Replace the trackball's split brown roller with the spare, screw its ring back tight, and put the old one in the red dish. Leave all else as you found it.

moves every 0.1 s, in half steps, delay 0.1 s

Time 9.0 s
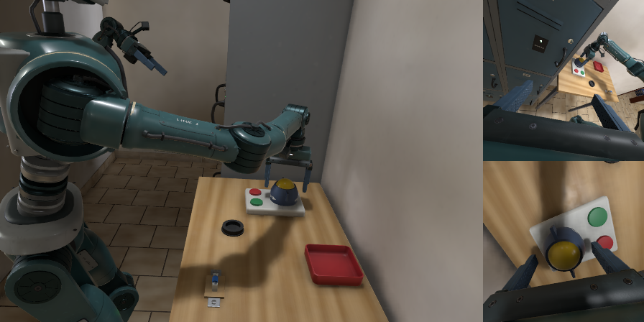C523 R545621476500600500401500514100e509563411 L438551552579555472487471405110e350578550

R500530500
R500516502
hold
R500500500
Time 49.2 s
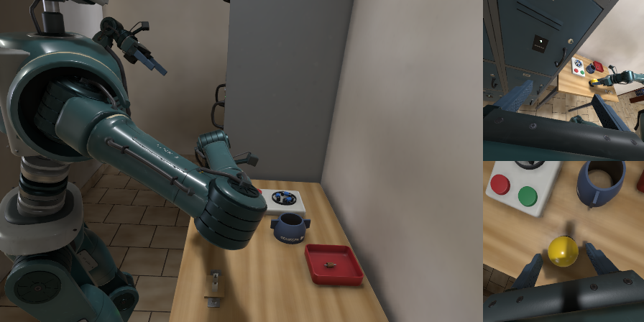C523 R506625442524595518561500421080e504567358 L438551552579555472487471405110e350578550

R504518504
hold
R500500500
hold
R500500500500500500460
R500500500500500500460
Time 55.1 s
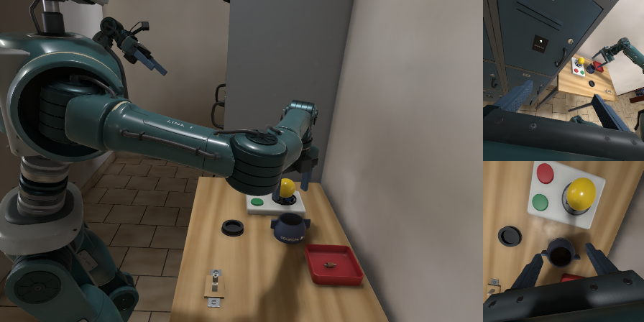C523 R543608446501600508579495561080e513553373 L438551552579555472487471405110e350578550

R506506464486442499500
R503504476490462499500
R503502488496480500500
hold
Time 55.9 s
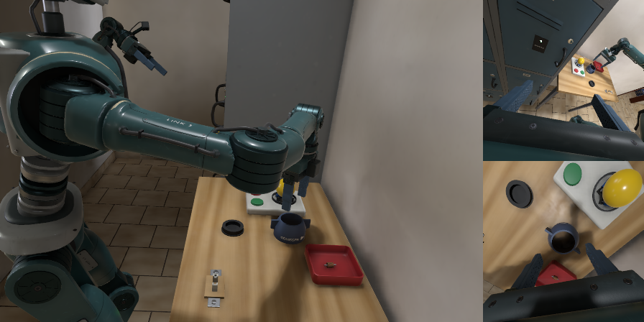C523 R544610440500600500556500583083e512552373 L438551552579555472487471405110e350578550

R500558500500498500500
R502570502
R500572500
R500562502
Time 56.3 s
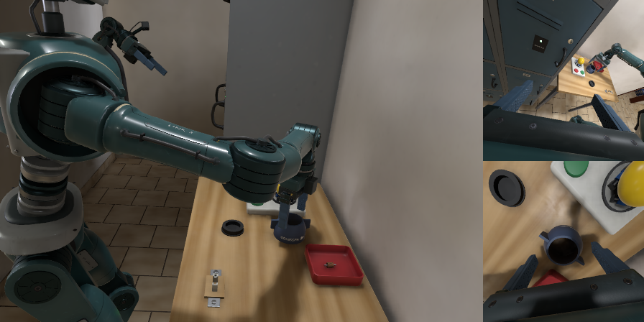C523 R544624440500600500555500584100e512558374 L438551552579555472487471405110e350578550

R500548500
R500532500
R500518500
hold
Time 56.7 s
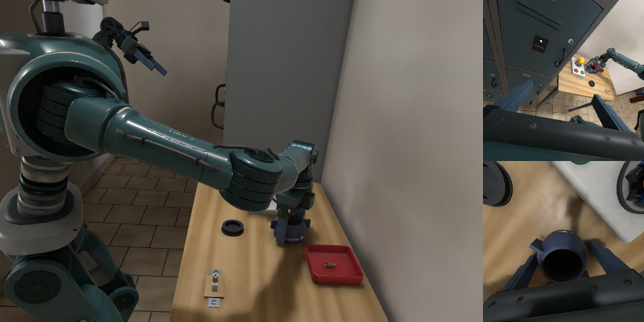C523 R544632440500600500555500584100e511561375 L438551552579555472487471405110e350578550

R500500500
hold
R500498500500500500460
R500498500500498500460
R500500500500500500460
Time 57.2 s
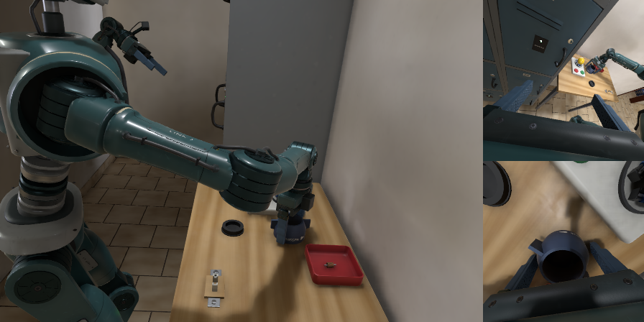C523 R544631440500600500554500584086e511561375 L438551552579555472487471405110e350578550

R500500500500500500460
R500500500500500500490
R500500500500500500490
R500498500500500500490
R500480500
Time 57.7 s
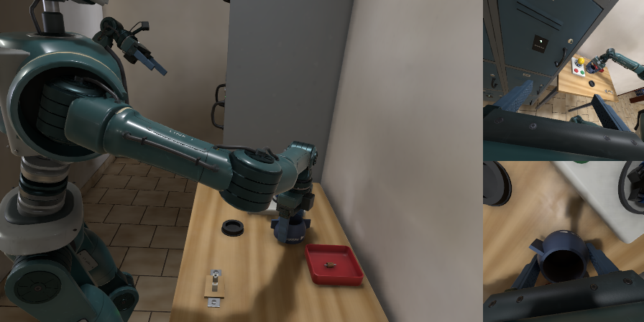C523 R544631440500600500554500584081e511561375 L438551552579555472487471405110e350578550

R500458500
R500432500e506464492
R500414502500498500500
R500400508500490500500
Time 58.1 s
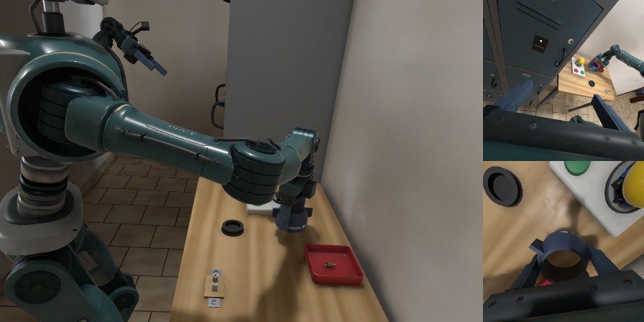C523 R544618440500600500554500584081e512555373 L438551552579555472487471405110e350578550

R499398520500478500500
R500428544500452502500
R498464566500426502500
R500492576500414500500
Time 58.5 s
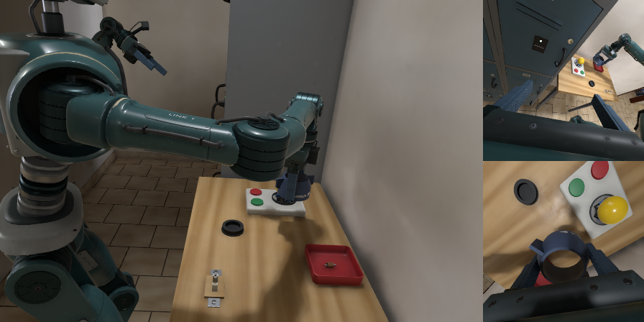C523 R544602449499600500522500598081e514548381 L438551552579555472487471405110e350578550

R500504578500412498500
R500508578500410500500
R500506574500412500500
R500506570502420500500
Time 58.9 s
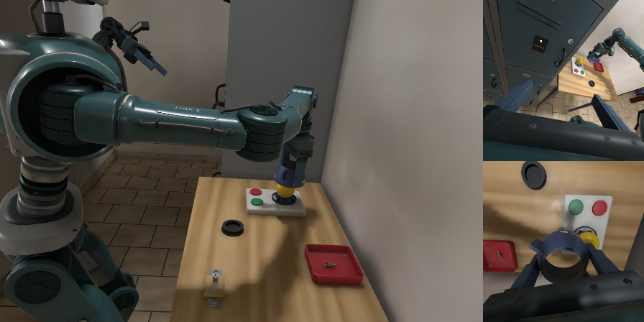C523 R544603466499600499457500590081e514548398 L438551552579555472487471405110e350578550

R499506560502430498500
R500504544502448498500
R500502530500466500500
R501500514500482500500
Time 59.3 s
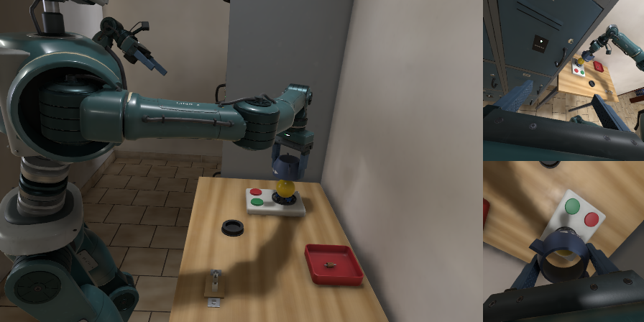C523 R544604476500600500425500566081e513548409 L438551552579555472487471405110e350578550

R500500504
hold
hold
hold
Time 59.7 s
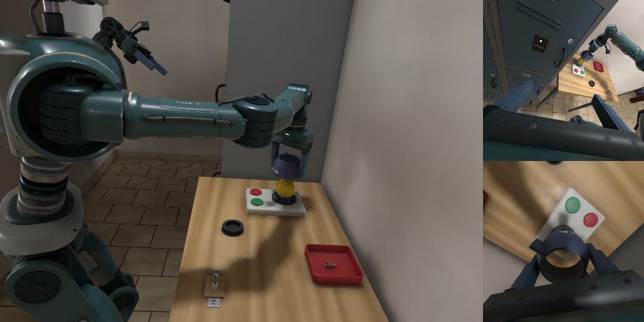C523 R544604477500600500423500564081e512548409 L438551552579555472487471405110e350578550

hold
R502518498
R504538496
R504560498
R502572500
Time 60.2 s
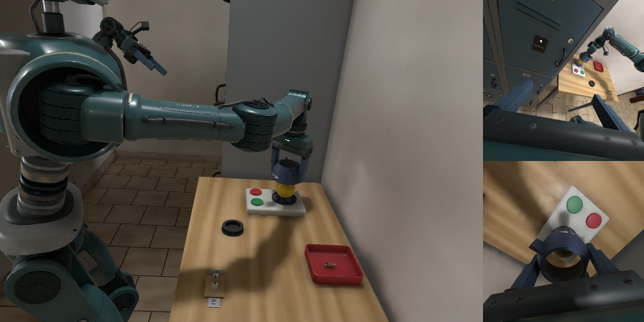C523 R545612476500600500423500564081e512552409 L438551552579555472487471405110e350578550

R500566500
R500552500
R500536500
R500522500
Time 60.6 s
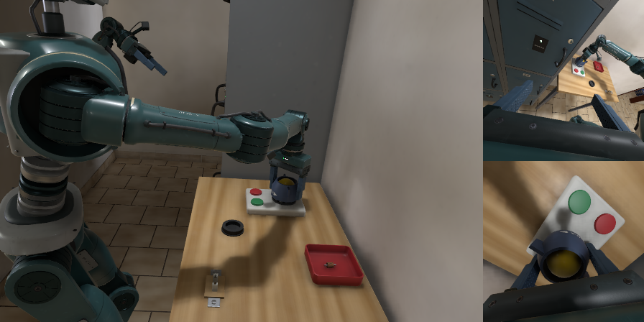C523 R545624476500600500423500564081e511557411 L438551552579555472487471405110e350578550

R500510500
hold
hold
R500504498500522502500
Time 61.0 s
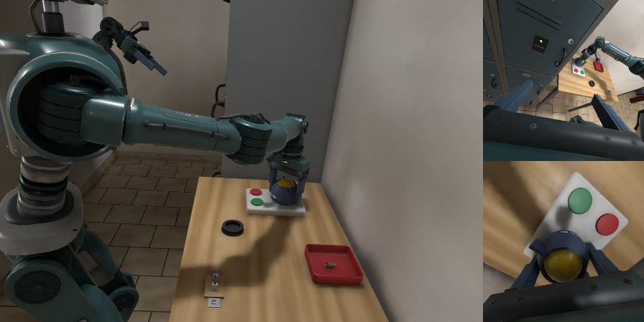C523 R545624476500600500423500563081e511558411 L438551552579555472487471405110e350578550

R500506498500550500500
R500506498500578500500
R500506498500598502500
R500506498500608502500
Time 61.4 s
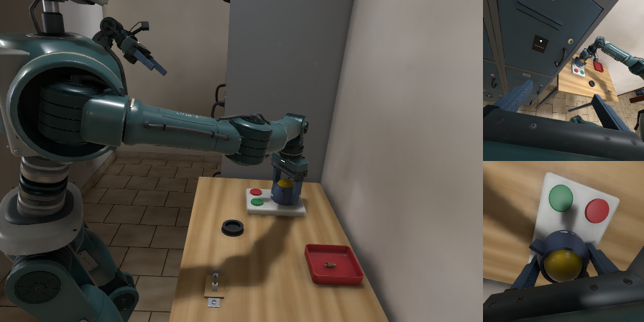C523 R545624476500600500466500594081e511558411 L438551552579555472487471405110e350578550

R500506498500610500500
R500506498500610500500
R500506498500612502500
R500506500500612500500
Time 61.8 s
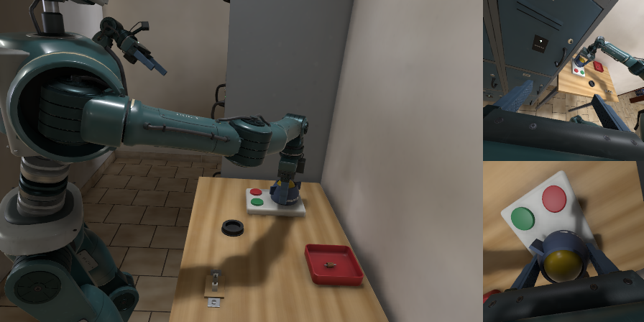C523 R545625476500600500545500589081e510559411 L438551552579555472487471405110e350578550

R500506500500610500500
R500506500500610500500
R500506500500610500500
R500506500500612502500
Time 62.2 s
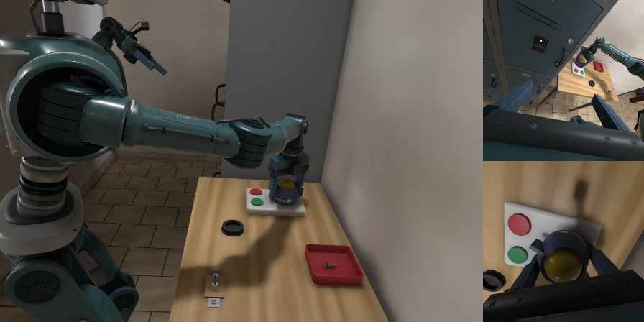C523 R545625476501600500596499527081e510560411 L438551552579555472487471405110e350578550

R500506500500610502500
R500506500498610502500
R500506500498610502500
R500506500500610502500
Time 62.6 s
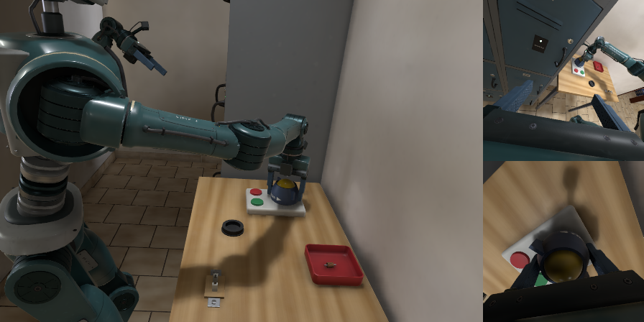C523 R545625476500600500586500448081e510561411 L438551552579555472487471405110e350578550

R500506500500612500500
R500506500498610502500
R500506498498610502500
R500506498498610500500
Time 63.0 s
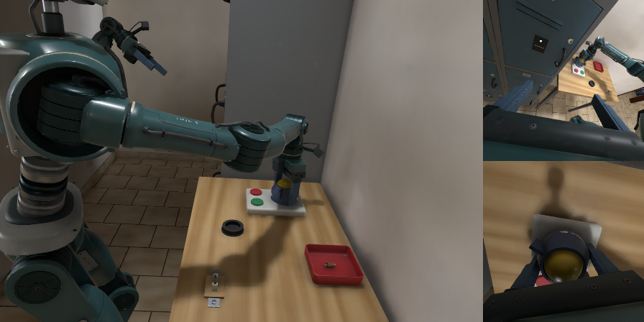C523 R545625476500600500520500402081e510562411 L438551552579555472487471405110e350578550

R500506498498610500500
R500506498498610500500
R500506498498612502500e494516504
R500506498498610502500
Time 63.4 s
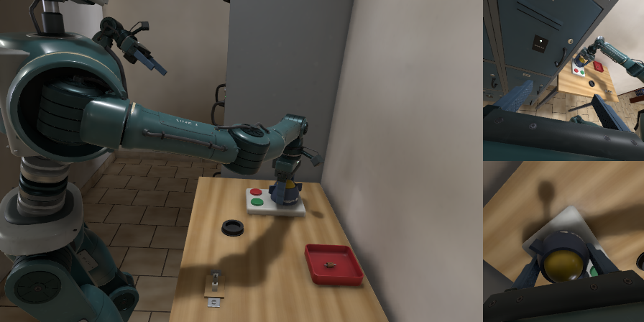C523 R545625477500600501442501419081e509564411 L438551552579555472487471405110e350578550

R500508498498610502500
R500508496498612502500
R500508496498606502500
R498508496498588502500
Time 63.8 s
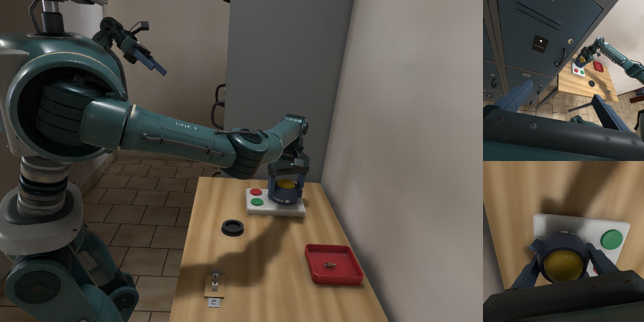C523 R545625477501600501401501486081e509565411 L438551552579555472487471405110e350578550

R498508496498564502500
R498508496498534502500
R498508496498512502500
hold
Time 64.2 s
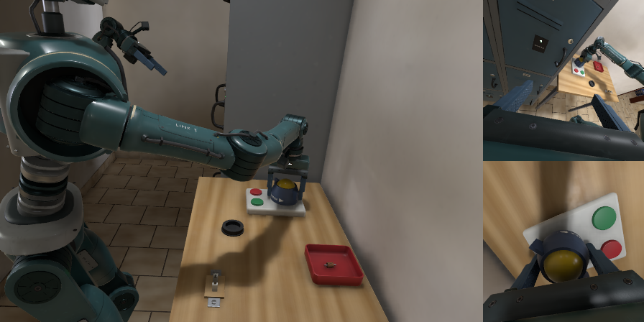C523 R545625477501600501401501515081e508566411 L438551552579555472487471405110e350578550

hold
R500500500500500500500
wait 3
R500500500500500500529
hold
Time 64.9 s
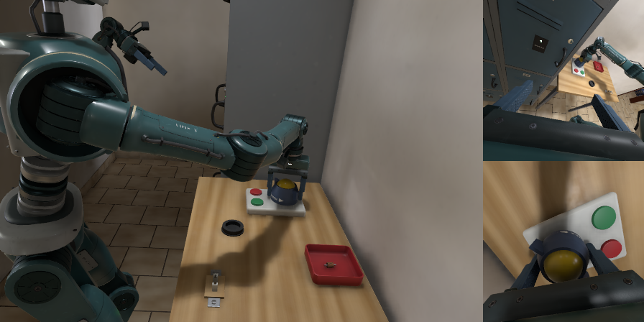C523 R545625477501600501401501515086e508566411 L438551552579555472487471405110e350578550

hold
hold
hold
hold
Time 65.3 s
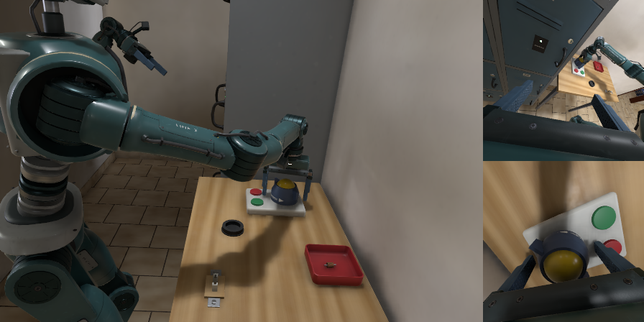C523 R545625477501600501401501515110e508566411 L438551552579555472487471405110e350578550

R500502500500492502500
R498504498498474502500
R498504496498450502500
R500502498500422500500
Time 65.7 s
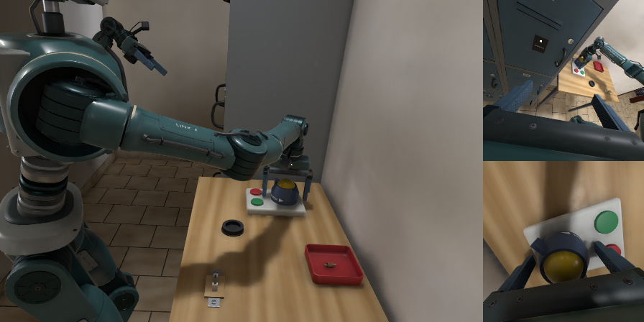C523 R545625476500600499400500495110e508566411 L438551552579555472487471405110e350578550

R500500498502406500500
R500500500502400500500
R500500500500398500500
R500498500500398500500
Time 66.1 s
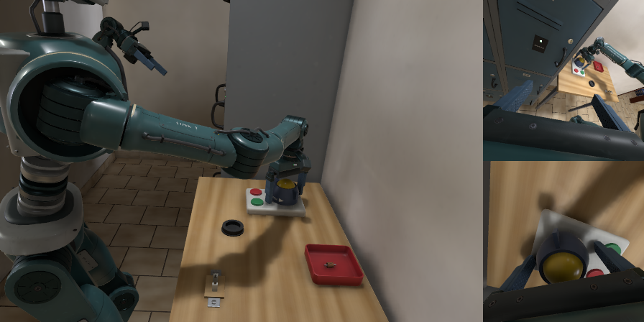C523 R545626476500600500429500429110e509564411 L438551552579555472487471405110e350578550

R500498500502398500500
R500498500502398500500
R502500500500398500500
R500500500500400500500
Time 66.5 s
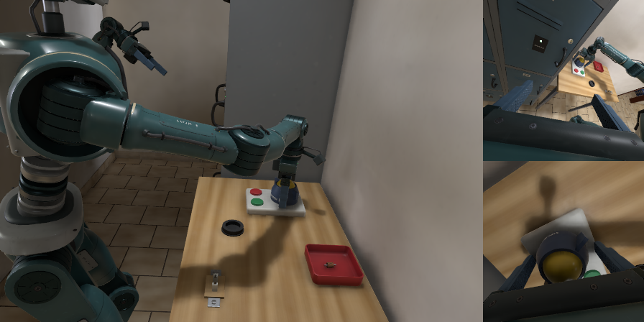C523 R545625476500600500498500400110e509563411 L438551552579555472487471405110e350578550

R500500500500400500500
R500500500500398500500
R500498500502398500500
R500498500502398500500
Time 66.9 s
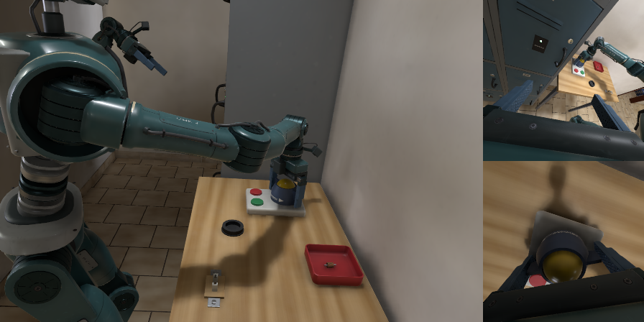C523 R544625476500600500568500427110e510561410 L438551552579555472487471405110e350578550

R502500500500398500500
R500500500500398500500
R500498500500398502500
R500498500500400500500
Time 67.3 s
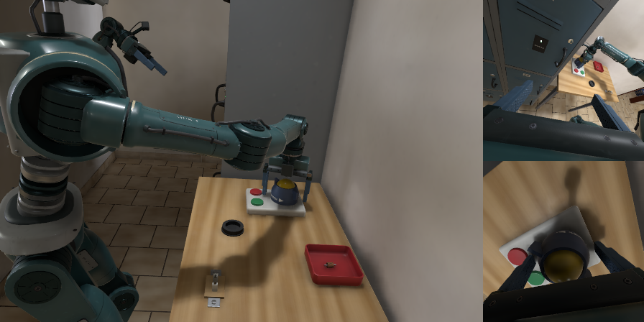C523 R545625476500600500600500495110e510560411 L438551552579555472487471405110e350578550

R500498500500406500500
R500500500500426500500
R502500500500450500500
R500500500500476500500
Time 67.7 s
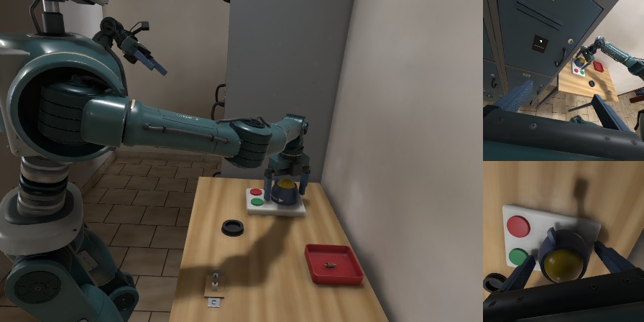C523 R545625476500600500587500549110e510559411 L438551552579555472487471405110e350578550

hold
hold
R500500500500500500460
R500500500500500500460
R500500500500500500460
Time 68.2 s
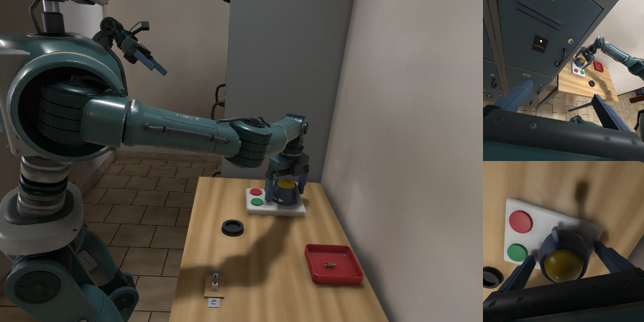C523 R545625476500600500586500551104e510559411 L438551552579555472487471405110e350578550

R500500500500500500460
R500500500500500500460
R500500500500502502460
R500500500500502502490
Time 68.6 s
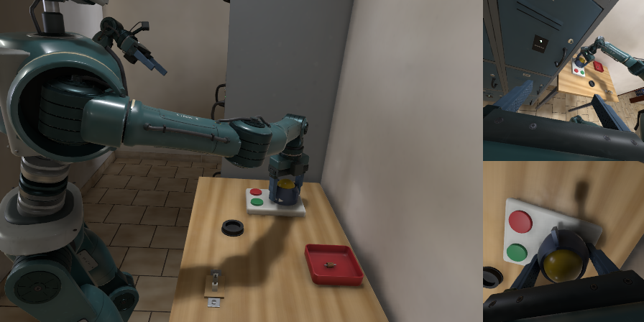C523 R545625476500600500586500551081e510559411 L438551552579555472487471405110e350578550

R500502500500518500490
R500502500500542500490
R500502500500572502500
R500504500500596500500
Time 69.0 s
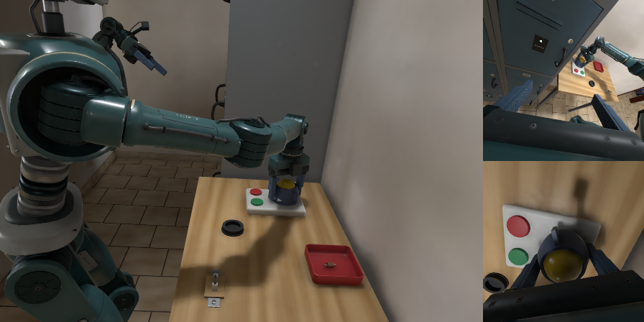C523 R545625476500600500595500531081e510559411 L438551552579555472487471405110e350578550

R500504500500608500500
R500504500500610500500
R500504500500610500500
R502504500500610500500
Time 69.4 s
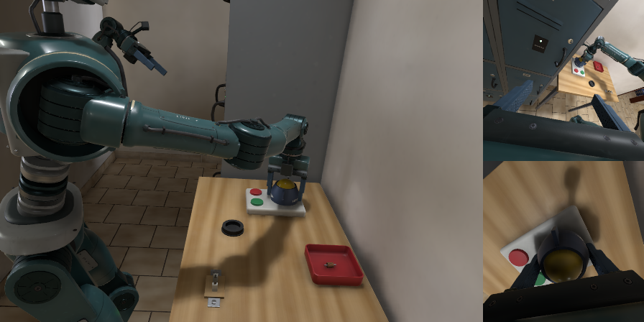C523 R544625476500600500588500453081e510560411 L438551552579555472487471405110e350578550

R502506500498610500500
R502506500498610500500
R502506498498610500500
R502506498498610500500e496514502
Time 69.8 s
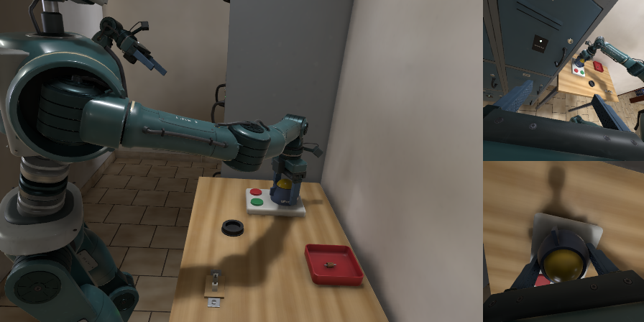C523 R544625476500600500525500403081e510561411 L438551552579555472487471405110e350578550

R502506498498610500500
R502506498498610500500
R502506498498610502500
R502506496498610502500
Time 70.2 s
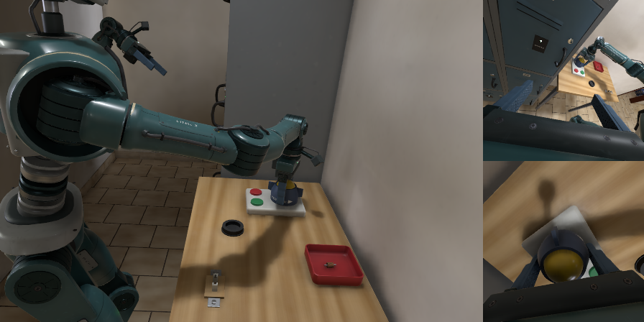C523 R544625477501600501445501416081e509564411 L438551552579555472487471405110e350578550

R500506496498608502500
R500506496498604502500
R500506496498580502500
R500506496498550502500
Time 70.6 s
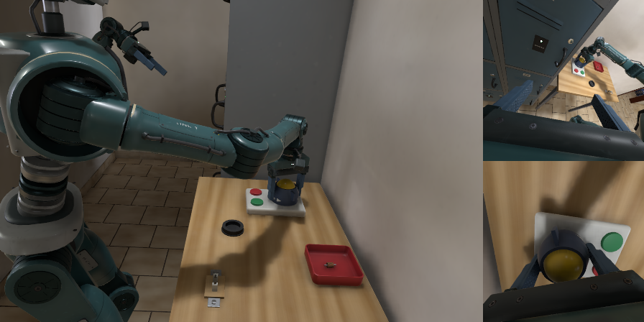C523 R545625477501600501402501478081e509565411 L438551552579555472487471405110e350578550

R500506496498530502500
R500506496498520502500
R498506496498512502500
R498506496498506502500
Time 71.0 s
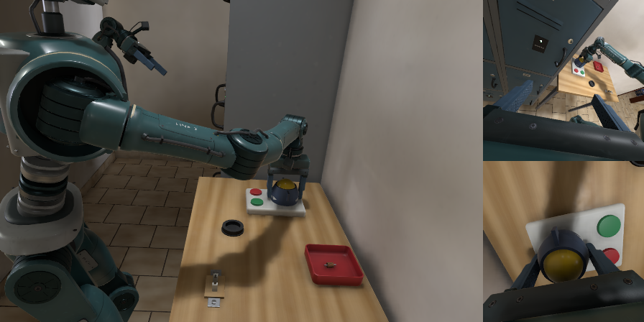C523 R545625477501600501400501499081e509565411 L438551552579555472487471405110e350578550

R498506496498506502500
hold
R498506496498504502500
R498506496498506502500
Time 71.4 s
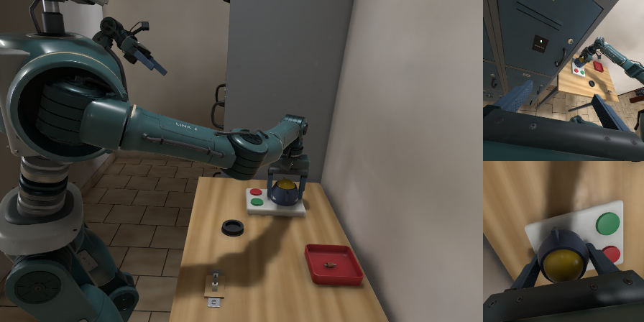C523 R545625477501600501400501502081e509565411 L438551552579555472487471405110e350578550

hold
R500500500500498500500
hold
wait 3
R500500500500498500523
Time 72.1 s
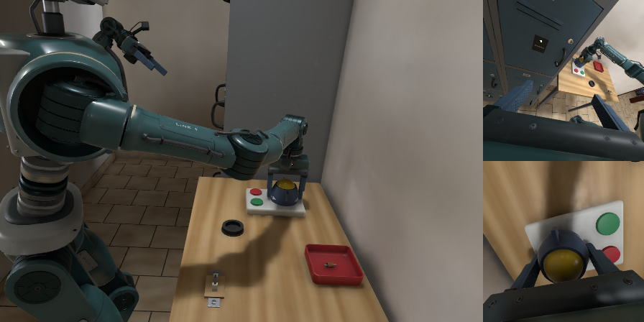C523 R545625477501600500400501502081e509565411 L438551552579555472487471405110e350578550

hold
hold
hold
hold
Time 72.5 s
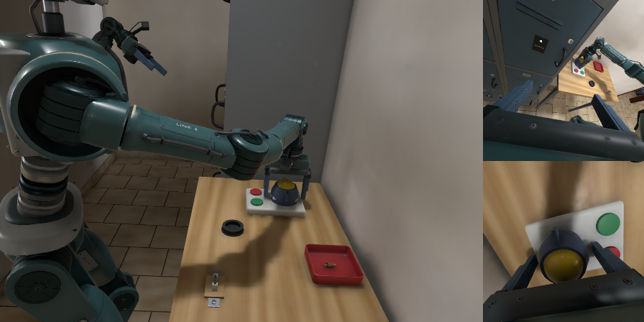C523 R545625477501600500400501501104e509565411 L438551552579555472487471405110e350578550

hold
R500488500
R500468500
R500440500
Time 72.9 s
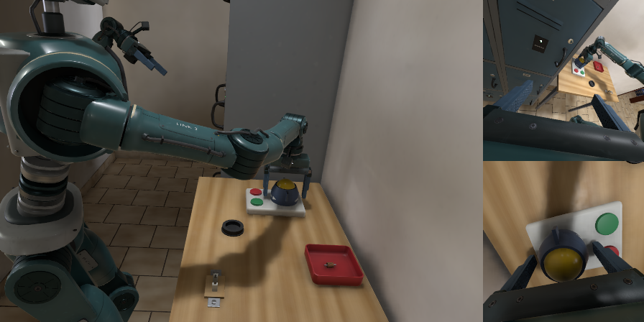C523 R545622477501600500400501501104e509564410 L438551552579555472487471405110e350578550

R498414498500498500500
R485408487502484494500
R464424468505460484500
R447442451505442478500
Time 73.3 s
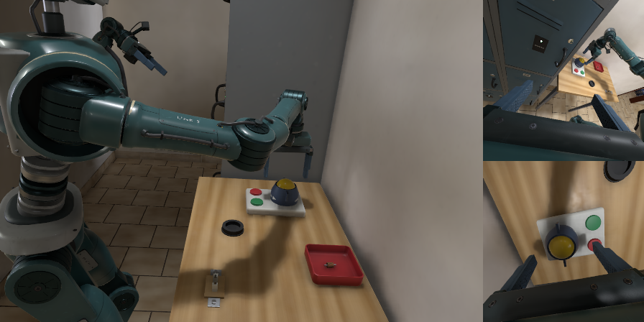C523 R541604473507600503401507487104e513558402 L438551552579555472487471405110e350578550

R435456442503432474500
R431468440503428474500
R433476444503430476500
R443480453503440480500
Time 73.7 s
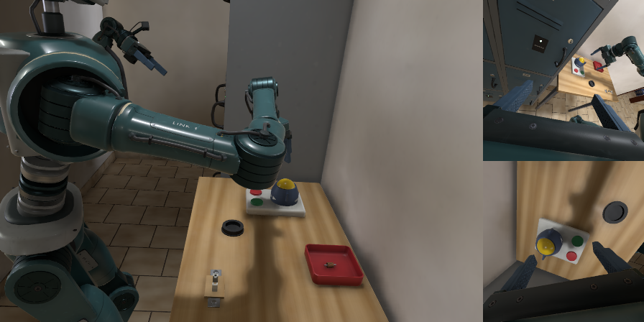C523 R526596461522597514423526441104e513556380 L438551552579555472487471405110e350578550

R456484467503456486500
R471490480502472492500
R488498491500486496500
R498500498500496500500
